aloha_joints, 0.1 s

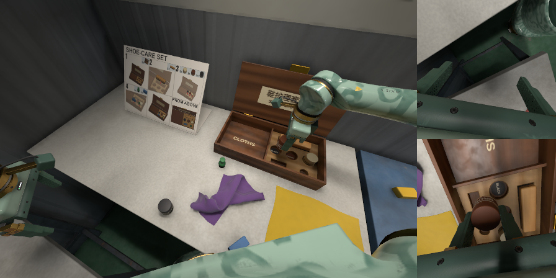R joints 82 73 -86 117 -129 99 -39, 404 -351 917, -1 1 -100, 80 -59 -1, 41. L joints 98 85 -100 136 114 -100 3, 328 345 950, 0 0 -100, -98 -19 0, 110. Torso joints 321. Base. Head -12 52. Camera 146 -16 1349, 60 -13 -79, -21 -98 0
[1.708, 1.477, -1.739, 2.365, 1.990, -1.748, 0.052, 1.00, 1.429, 1.275, -1.504, 2.047, -2.252, 1.722, -0.682, 0.37, 0.321, 0.000, 0.000, 0.000, -0.210, 0.909]

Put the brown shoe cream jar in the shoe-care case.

[1.708, 1.476, -1.740, 2.364, 1.990, -1.749, 0.053, 1.00, 1.397, 1.370, -1.506, 1.988, -2.218, 1.657, -0.803, 0.01, 0.321, 0.000, 0.000, 0.000, -0.209, 0.909]
